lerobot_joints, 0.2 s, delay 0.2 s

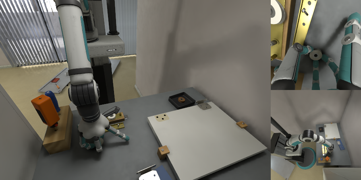R joints 2 48 100 0 32 31, 600 -14 15, 1 0 -100, 84 -55 0, 35, tips 0 -25 146, 111 -36 131, 15 20 146, -15 21 146, -113 -37 129. Torso joints 774. Camera 923 31 493, -76 26 -59, 31 95 1
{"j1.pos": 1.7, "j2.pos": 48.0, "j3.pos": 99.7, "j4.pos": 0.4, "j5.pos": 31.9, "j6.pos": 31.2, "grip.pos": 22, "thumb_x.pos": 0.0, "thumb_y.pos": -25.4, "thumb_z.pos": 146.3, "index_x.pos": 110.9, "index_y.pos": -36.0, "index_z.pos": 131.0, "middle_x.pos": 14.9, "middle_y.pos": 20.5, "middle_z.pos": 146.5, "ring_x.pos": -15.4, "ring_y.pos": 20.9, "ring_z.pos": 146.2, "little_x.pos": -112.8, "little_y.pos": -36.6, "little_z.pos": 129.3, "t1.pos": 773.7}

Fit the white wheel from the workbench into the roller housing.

{"j1.pos": 1.7, "j2.pos": 46.1, "j3.pos": 100.7, "j4.pos": 0.3, "j5.pos": 32.9, "j6.pos": 31.1, "grip.pos": 11, "thumb_x.pos": 0.0, "thumb_y.pos": -10.7, "thumb_z.pos": 138.7, "index_x.pos": 102.0, "index_y.pos": -33.1, "index_z.pos": 138.2, "middle_x.pos": 7.4, "middle_y.pos": 9.9, "middle_z.pos": 140.0, "ring_x.pos": -7.1, "ring_y.pos": 10.1, "ring_z.pos": 139.8, "little_x.pos": -103.4, "little_y.pos": -33.5, "little_z.pos": 137.5, "t1.pos": 773.7}
